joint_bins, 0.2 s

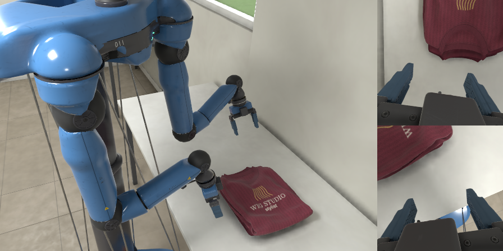R joints -55 -4 113 -6 -92 21, 319 93 195, 25 19 -95, 56 -83 -2, 90. L joints 69 3 114 26 -112 -109, 296 528 251, 39 -9 -92, -73 -64 -25, 91. Torso joints 837. Base. Camera 546 -629 1050, -35 75 -56, 90 44 2

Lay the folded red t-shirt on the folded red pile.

127 124 131 131 133 112 251 137 130 124 133 127 132 248 128 128 128 128
